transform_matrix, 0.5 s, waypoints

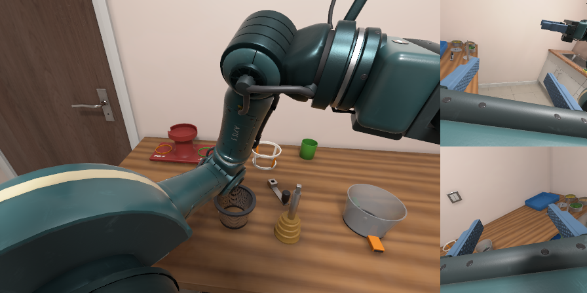R 367 -262 478, 97 24 -7, 24 -97 1, 110. L 338 26 421, 44 -89 -7, -90 -44 -4, 110. Base. Head 52 31. Camera 85 70 465, 53 67 -52, 78 -62 0
right matrix: 0.066 0.244 0.967 0.367 0.024 -0.970 0.243 -0.262 0.998 0.007 -0.070 0.478; gripper: 0.110
left matrix: -0.002 -0.896 0.443 0.338 -0.080 -0.442 -0.893 0.026 0.997 -0.037 -0.071 0.421; gripper: 0.110
base: 0.000 0.000 0.000
head: 0.900 0.549

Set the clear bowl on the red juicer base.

left matrix: 0.539 -0.707 0.457 0.425 -0.122 -0.602 -0.789 -0.018 0.833 0.369 -0.412 0.359
